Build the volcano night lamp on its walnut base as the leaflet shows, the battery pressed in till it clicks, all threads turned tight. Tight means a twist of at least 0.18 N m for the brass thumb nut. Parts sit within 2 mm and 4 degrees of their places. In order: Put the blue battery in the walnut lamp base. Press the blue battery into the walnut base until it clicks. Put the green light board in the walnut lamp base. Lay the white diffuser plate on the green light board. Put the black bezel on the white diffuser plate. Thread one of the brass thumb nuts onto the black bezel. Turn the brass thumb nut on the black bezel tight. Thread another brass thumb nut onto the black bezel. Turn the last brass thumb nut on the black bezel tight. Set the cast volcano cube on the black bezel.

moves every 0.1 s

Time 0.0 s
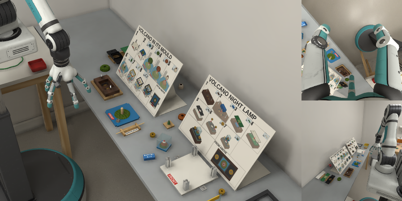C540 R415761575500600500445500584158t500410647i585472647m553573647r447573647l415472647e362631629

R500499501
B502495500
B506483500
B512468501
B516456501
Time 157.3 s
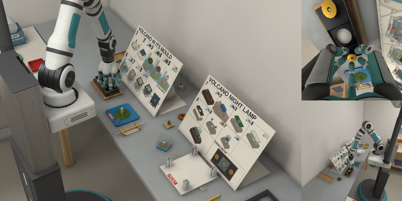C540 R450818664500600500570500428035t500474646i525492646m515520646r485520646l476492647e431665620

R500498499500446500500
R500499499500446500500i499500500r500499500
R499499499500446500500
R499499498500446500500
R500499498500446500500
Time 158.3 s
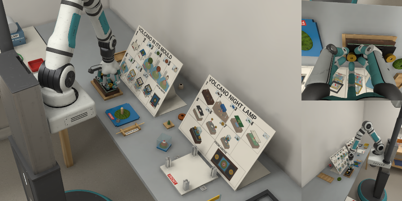C540 R450817665500600500528500596035t500475646i524492646m515521646r485520646l476492647e431665620

R499499498501446500500
R499499498500446500500
R500499499500446500500
R500499499500446500500
R500500498500446500500
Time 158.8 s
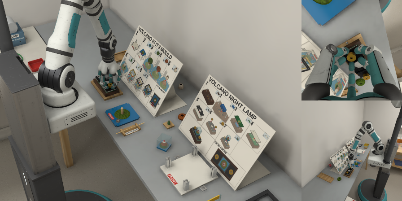C540 R450817664499600500435500576035t500475646i524492646m515521646r485520646l476492647e431665620

R500499499500446499500
R500499499501446500500
R499499499501446500500
R500499498500446500500
R500499499500446499500
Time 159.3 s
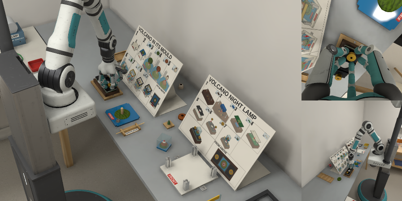C540 R450817664500600500401500487035t500475646i524492646m515521646r485520646l476492647e431665620

R500499499500446500500
R499499498500446500500
R500499498501450500500
R500499499501468500500
R500499499500488500500
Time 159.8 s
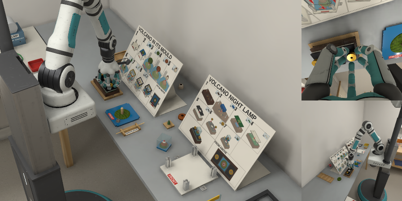C540 R450817665500600500439500421035t500475646i524492646m515521646r485520646l476492647e431665620

hold
hold
Rt500503500i497501500m498498500r502498500l504501500
R500501499t500504500i496502500m498497500r503497500l505502499
Rt500504500i496502500m498496500r503497500l505502499
R500501499500501500500t500504500i495502500m498496500r503496500l505502500
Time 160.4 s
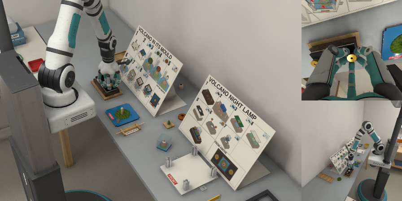C540 R450818665500600500439500421029t500478646i521494647m513518646r487518646l480493646e431665620

R499500498501507500500t500504500i495501500m497496500r503496500l504501500
R499499498501515500500t500504500i495501500m497496500r503496500l504501500
R500499498500531500500t500499500i500500499m497496500r503496500l500500499
R500500499500546500500t500501499i497501498m499499499r501499499l502500499
R500500499500553500500t500505497i492503496m496496496r503495496l508502496
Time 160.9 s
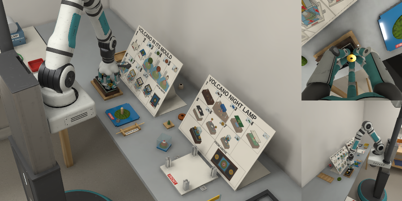C540 R450818664500600500411500454022t500480647i519494647m511514647r490515647l481495647e431665620

R500499499500554500500t500510496i488504494m493492494r506491494l514503494
R500499499500554500500t500511495i486505493m491490493r507489493l516503492
R500499498500555500500i486504493
R499499498500555500500i486503493r507489493
R499499498500555501500r508489493l515502492
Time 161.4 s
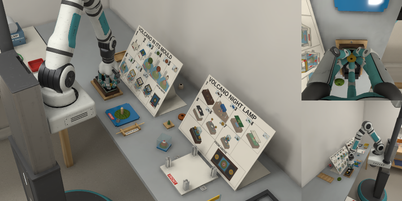C540 R450818665500600500413500549019t500482646i517495646m510514646r490514646l482496647e431666621

R500499498500554501500
R500499498500554500500
R499499498500555500500
R499499498500555500500
R499499498500555501500
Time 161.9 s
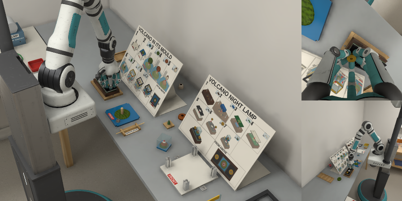C540 R450818665500600500495500600019t500482646i517495646m510514646r490514646l482496647e431666621

R499499498500554501500i487502494l516501492
R499499498500554501500
R499499498500555500500
R499499498500555500500
R499499498500554500500
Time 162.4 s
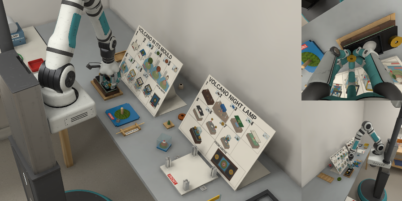C540 R450818665500600500575500566019t500482646i517495647m511514646r490514646l482495647e431666621

R499499498500554501500
R499499498500555501500i486501493m491491494l516500492
R499499498500555500500
R498499499500555500500
R498499499500555500500
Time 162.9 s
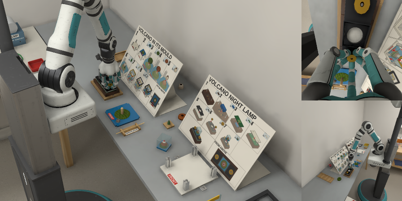C540 R450819665500600500596500473019t500482646i517495647m511514646r490514646l482495647e431666621

R499499499500554500500
R499499498500554500500
R499499499500555500500
R499499499500555500500
R499499499500554500500
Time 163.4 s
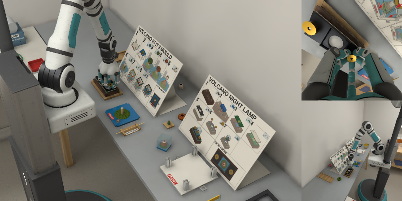C540 R450819664500600500519500402019t500482646i517495647m511514646r490514646l483495647e431666621

R499499499500544500500
R499499499500524500500
hold
hold
Rt500508496i489500495m492494495r506491495l513501494
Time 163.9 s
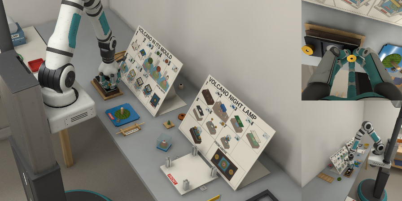C540 R450819664500600500478500402019t500482646i517495647m511514646r490514646l483495647e431666621

R499499499501498500500t500503499i496500498m497498498r502497498l505500498
R499499499501491500500t500499500i501500500m501500500r500501500l499500500
R499499499500482500500
R499498499500466500500m500501500r500501500l499500500
R500497499500453500500t500499500i500499500m500501500r499501500
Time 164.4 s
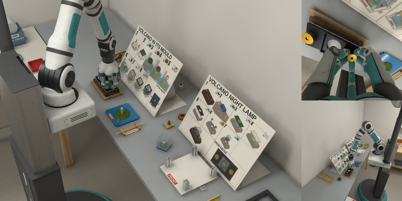C540 R450818664500600500515500401023t500480647i520495648m512516647r489515647l481494647e431665621

R500497499500447500500t500498500i501498500m501502500r498502500l497499500
R500497499500446500500t500494500i505497499m503504500r496505500l494498500
R500497499501446500500i504498499m503504500l495498500
R500498499500446500500t500497500
R500499498500446500500
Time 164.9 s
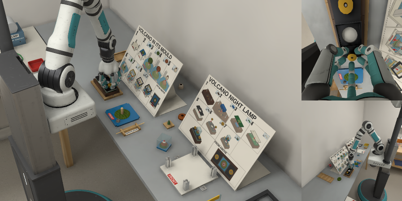C540 R450817665500600500591500458035t500474647i524492647m515520647r485520647l476493647e430665620

R500499499500445500500
R500499499500446500500
R499499499500446500500
R499500498500446500500
R500499498500446500500
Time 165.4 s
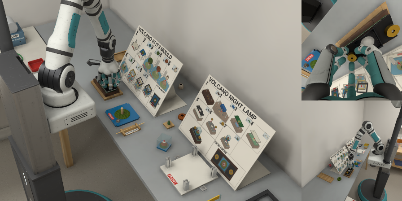C540 R450818664500600500584500554035t500474647i524492647m515520647r485520647l476492647e430665620

R500499499500446500500
R500499499500445500500
R500499499500445500500
R500499499501446500500
R500499499501446500500
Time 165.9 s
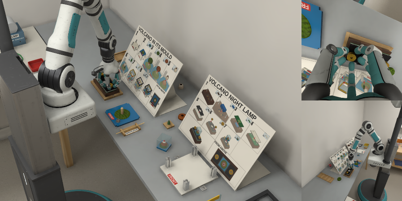C540 R450817665500600501501499600035t500474647i524492647m515520647r485520647l476492647e431665620

R500499498500446500500
R500499498500446499500
R499499499500446499500
R499499499500446500500
R500499499500446500500
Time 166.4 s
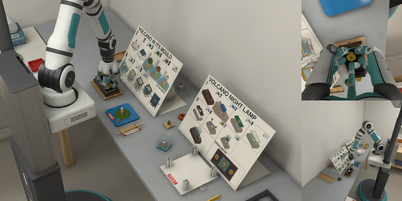C540 R450817665500600500416500555035t500474647i524492647m515520647r485520647l476492647e431665620

R500499498500446500500
R500499498500445500500
R500499499501445500500
R500499499501446500500
R499499499500446499500
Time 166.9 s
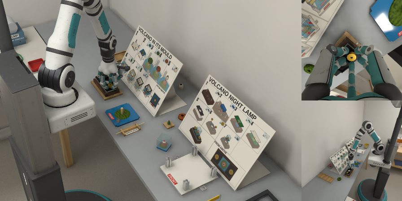C540 R450817665500600500409500459035t500474647i524492647m515520647r485520647l476492647e431665620

R499499499500446499500
R500499499500456500500
R500499498500477500500
hold
hold
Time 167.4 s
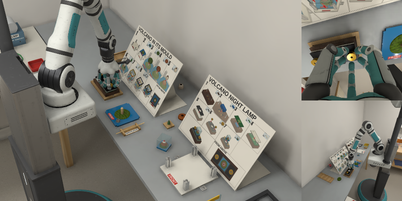C540 R450817664500600500440500420035t500474647i524492647m515520647r485520647l476492647e430665620

hold
R500500499t500504500i497501500m498497500r502498500l504501500
R500501499t500506500i495501500m497496500r503496500l505502500
R500502499t500506500m497496500r503496500l505502500
Rt500506500i495502500m497495500r503496500l506502500
R500500499501506500500t500506500i495502500m497495500r503496500l506501500
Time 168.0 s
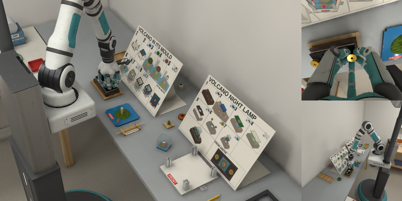C540 R450818665500600500439500421023t500481647i520494647m512516647r488516647l482495647e431666621

R500499498501515500500t500500499i499500500m496495500r503496500l506502500
R500500498500531501500i500500499m499499499l501500499
R500500498500546501500t500507497i493503497m495495496r503495497l508502496
R500500499500553500500t500511496i488505494m492491494r506492494l513503493
R500499499500554500500t500513494i485505492m490488491r508489491l517503490
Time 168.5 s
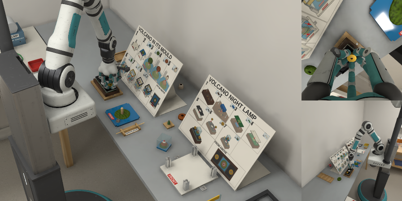C540 R450818665500600501402500480020t500482647i518495647m511514647r490514647l483496647e431665620

R499499498500555500500t500512494r508489492
R499499498500555500500l517502491
R499499498500554501500m490489492
R499499498500554501500
R499499498500555500500
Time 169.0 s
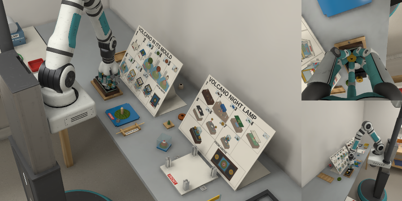C540 R450818665500600501431499572019t500483647i517495646m510514647r489514646l483496647e431665620

R499499498500555500500
R499499498500554501500
R499499498500554501500i487502493l517501491
R499499498500555501500
R499499498500555501500
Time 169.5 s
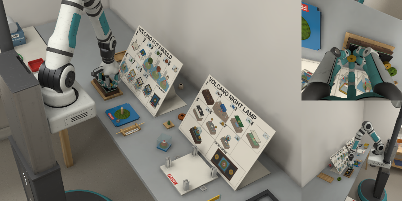C540 R450819665500600500523500597019t500483647i517495646m510514647r489514646l483496647e431666621

R499499498500555501500
R499499498500554500500
R499499498500554500500l518500491
R499499499500555500500
R499499499500555501500
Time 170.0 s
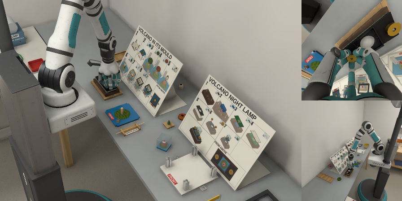C540 R450819665500600500594500533019t500483647i517495646m510514647r489514646l483496647e431666621

R499499498500554501500
R499499498500554500500
R499499499500555500500
R499499499500555500500
R499499499500555500500
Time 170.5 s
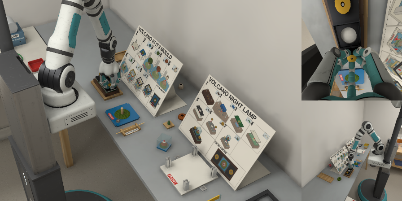C540 R450819665499600500579500438019t500483647i518495646m511514647r490514646l483496647e431666621

R499499499500554500500
R499499499500554500500
R499499498500554500500
R499499498500555500500
R499499499500545500500i486501493m489490492l518499490
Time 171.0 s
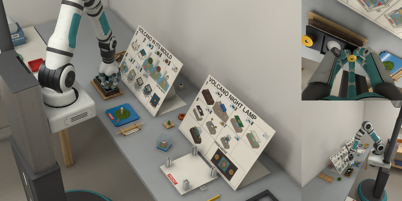C540 R450819665499600500492500400019t500483647i518495646m511514647r490514646l483496647e431666621

R500499499500524500500
hold
Rt500510496i488501495m491491494r506491495l516499492
Rt500508496i490501496m492493495r505493496l514498493
Rt500505498i494500498m496496498r503496498l508499497
Rt500501500i499500500m499499500r501500500l501500500
R499499499500496500500t500500499i500500499m500500499r500500499l500500499
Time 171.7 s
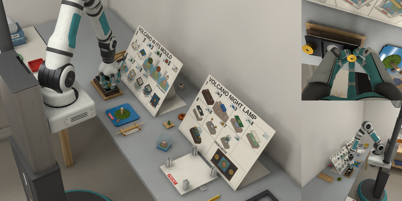C540 R450819665499600500480500402021t500482648i519494647m511515647r489515647l482495648e431666621

R499499499500488500500t500500499i500500499m500500499r500500499l500500499
R499499498500476499500t500499499i500499499m500501499r500500499l500500499
R500498498500461499500i500499500m501501500r500501500l499499500
R500497499500450500500t500496500i504498500m503503500r498504500l496498500
R500496499500447500500t500493500i506498500m504505500r496507500l494498500
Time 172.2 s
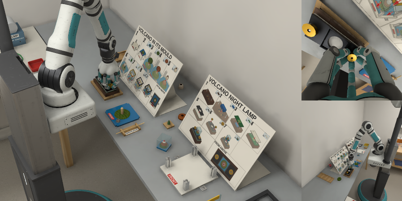C540 R450818665500600500534500406026t500479647i521494647m513517647r488516646l481494647e431665621

R500496499500447500500t500494500i505498500m503504500r497505500l495498500
R500498498500446500500t500498500i502499500m501502500r498502501
R500499499500446500500
R500499499500446500500i499500500
R499499499500446500500
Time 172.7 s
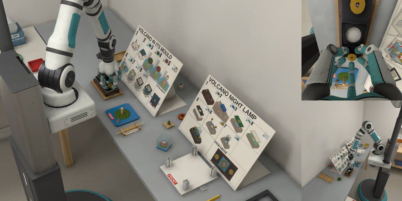C540 R450817665500600500597500476035t500474647i525492647m515521647r485521647l476492647e430665620

R499499498500446500500
R500499498500446500500
R500499499500446500500
R500499499500446500500
R500499499500446500500
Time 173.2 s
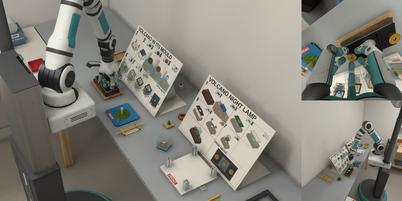C540 R450817665500600500573500568035t500474647i524492647m515521647r485521647l476492647e430665620

R500499498500446500500
R500499499500446500500
R499499499500446500500
R499500499500447500500
R500500498500447500500
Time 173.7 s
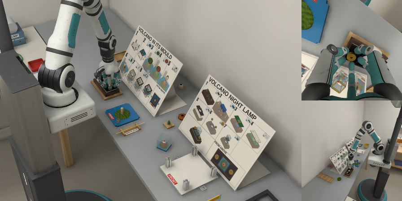C540 R450817665500600500483500599035t500474647i524492647m515521647r485521647l476492647e431665620

R500499499500446500500
R500498499500446499500
R500499499501446499500
R500499498500446500500
R500499498500446500500
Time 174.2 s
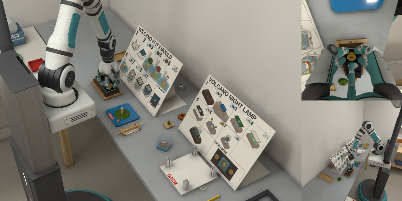C540 R450817665500600500408500540035t500474647i524492647m515521647r485521647l476492647e431665620

R499499499500446500500
R499499499500446500500
R500499499500446500500
R500499498501446500500
R500499498501448500500
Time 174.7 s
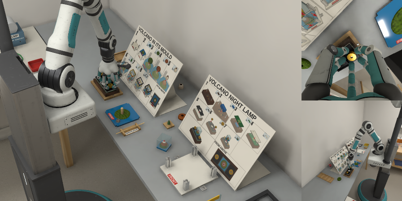C540 R450817665500600500417500445035t500474647i524492647m515521647r485521647l476492647e431665620

R500499499500464500500
R500499499500485500500
hold
hold
R500500499t500502500i499501500m499499500r502498500l502501500
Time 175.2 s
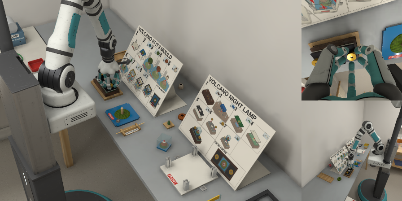C540 R450817665499600500438500421035t500474647i524492647m515520647r485520647l476492647e431665620

R500501499500500499500t500506500i496502500m497496500r504495500l505502500
R499502499t500506500i495502500m497495500l505502500
R499501499500501500500t500506500i495501500m497495500r504495500l506502500
R500500498500507500500t500504499i495501499m496495499r504495499l506502499
R500500498500515500500t500501499i494502499m496495499r504495499l506502499
